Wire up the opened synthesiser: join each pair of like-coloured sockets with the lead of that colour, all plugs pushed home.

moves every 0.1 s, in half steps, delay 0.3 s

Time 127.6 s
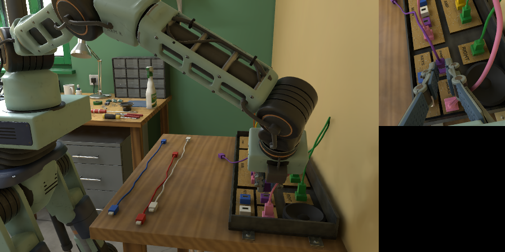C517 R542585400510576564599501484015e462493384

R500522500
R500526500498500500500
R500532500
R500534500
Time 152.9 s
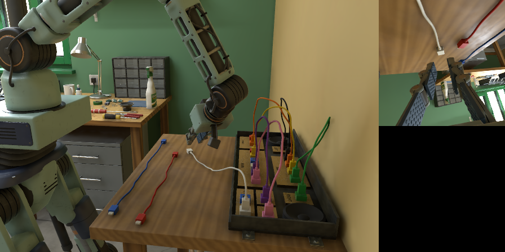C517 R504585476473565571406500465024e475466431

R496514513500504498500
R489530528500506498500
R486532532
R489526528500504500500
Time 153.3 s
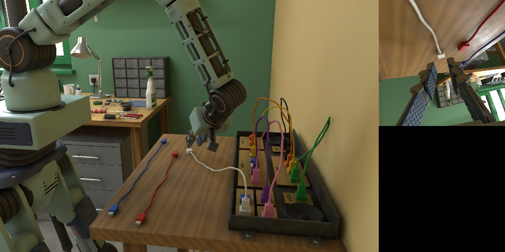C517 R504586476474565571406499466024e476466432

R493522523e509512511
R494520517
R497512510
R499504504500500500476
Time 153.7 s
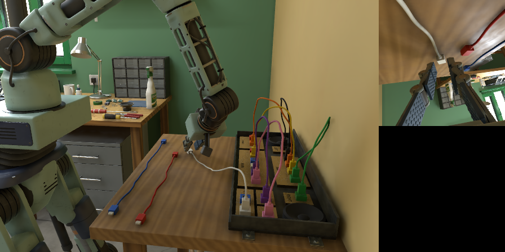C517 R502592482476565572405500469024e477469432

hold
hold
hold
hold
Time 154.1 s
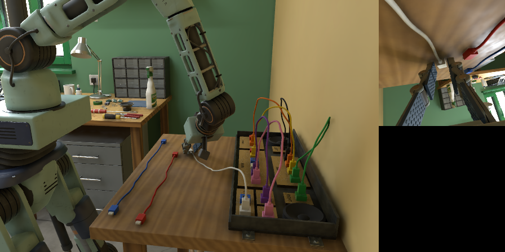C517 R501595484477565572405500470023e478470434

hold
hold
hold
R500474500484502500500
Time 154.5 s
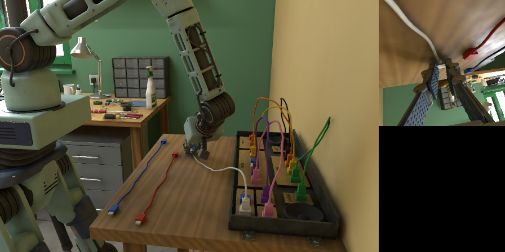C517 R501595484477565572405500470015e478470434

R500448498466504502500
R503434494452504504500
R508440487446506505500
R523456475442510503500
R532472466442510501500
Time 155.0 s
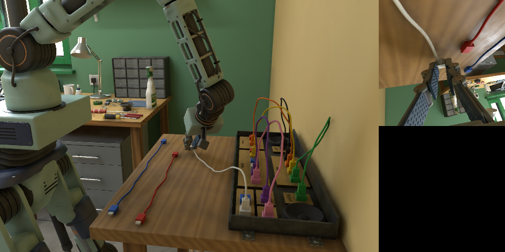C517 R501590484478573564404496472015e474461440

R541486457441510499500
R544492452439512498500
R543494454441512495500
R544492452441512493500
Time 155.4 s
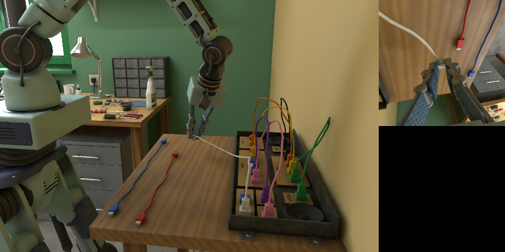C517 R505580479479592532403484482015e462449459

R542494452440512491500
R544494452440512489500
R542492452440510489500
R544492452442510489500
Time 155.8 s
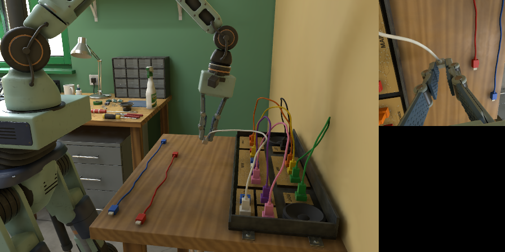C517 R515577469482598492402482498015e459452477

R559498454446510489500
R571506459456506489500
R579516468473502493500
R576520476489500495500
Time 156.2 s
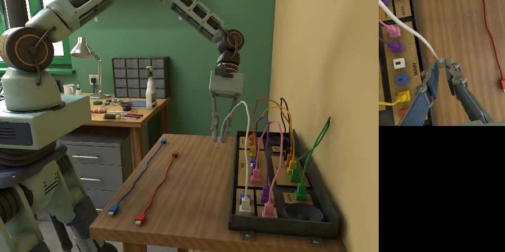C517 R524575459487587453401492512015e460465494

R565518486
R549512492
R528506496
hold
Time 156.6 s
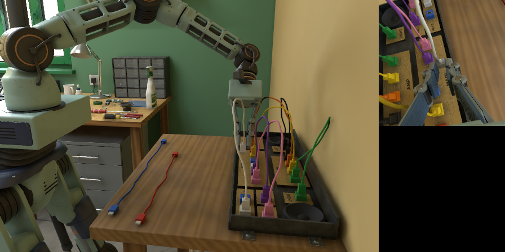C517 R540578452489575435401500516015e469484497

hold
R500498500
hold
hold
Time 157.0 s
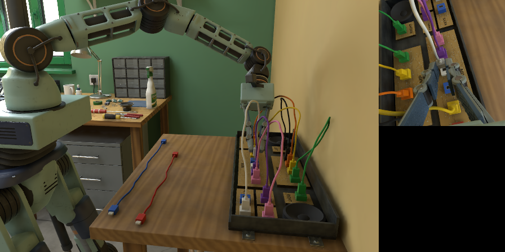C517 R547579451490576435401501516015e474490494

hold
hold
hold
R500512500
